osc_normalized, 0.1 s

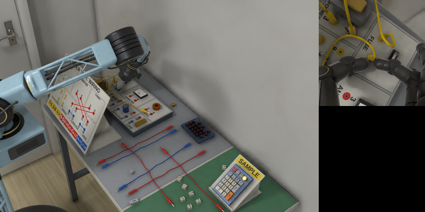R 730 200 56, -10 47 -88, 88 46 15, 9, tips 0 -18 157, 30 95 176, 0 14 161, -30 95 176. Base. Camera -204 -1207 1358, 49 58 -65, 76 -64 1

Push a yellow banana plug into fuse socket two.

[0.011, -0.046, 0.064, 0.000, 0.000, 0.000, 0.72, 0.000, 0.000, 0.000, 0.000, 0.035, -0.022, 0.000, 0.000, 0.000, 0.000, 0.025, -0.016, 0.000, 0.000, 0.000]
